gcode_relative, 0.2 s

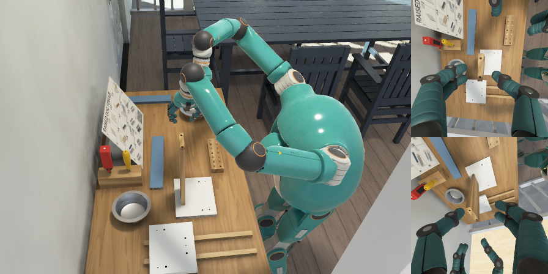R 445 -108 457, 11 30 -95, -95 33 0, 54, tips 0 -36 145, 12 35 146, -12 36 146. L 505 0 475, 10 -28 -95, -99 2 -11, 44, tips 0 31 145, 12 -30 147, -12 -30 147. Base. Camera 568 958 1283, -11 -72 -68, -99 12 4

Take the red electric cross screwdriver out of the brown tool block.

T1 G91 G1 X27.3 Y-3.9 Z-16.7 A-6.6 B-4.3 C8.5 S54.6
T2 G91 G1 X-0.2 Y-0.3 Z3.8 A-0.6 B-0.1 C0.1 S44.1
